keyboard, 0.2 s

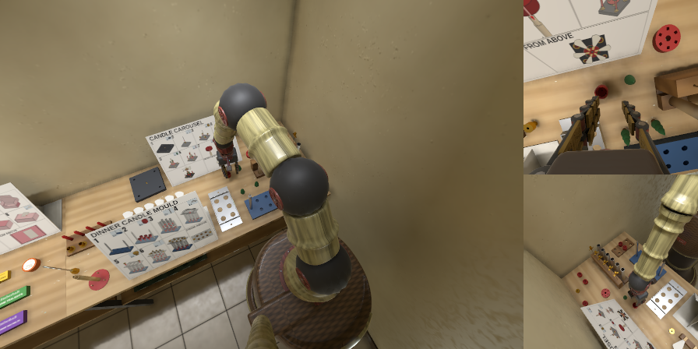R -161 976 578, 0 100 1, 97 0 25, 46. Base. Camera 1853, 0 87 50, 100 0 0

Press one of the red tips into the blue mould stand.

> a22 f6 w10 q1
